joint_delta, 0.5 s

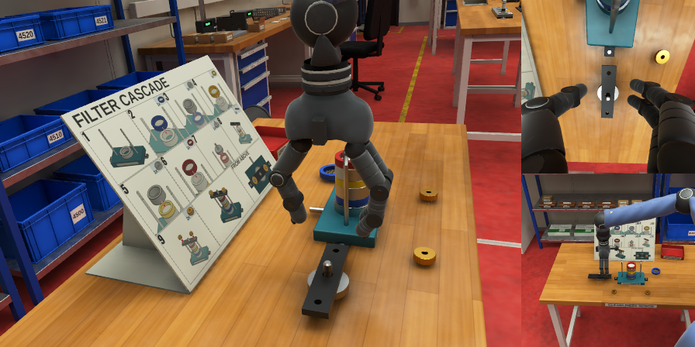R joints 108 7 -118 75 -70 24 9, 882 53 940, -1 0 -100, -86 51 1, 71, tips 0 -48 176, 15 46 178, -15 46 178. Torso joints 657. Base. Camera 1039 575 1254, -11 -90 -41, -98 16 -9

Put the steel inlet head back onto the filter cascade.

R482458495440503505484501t500500500i500500500m500500500 B500500500
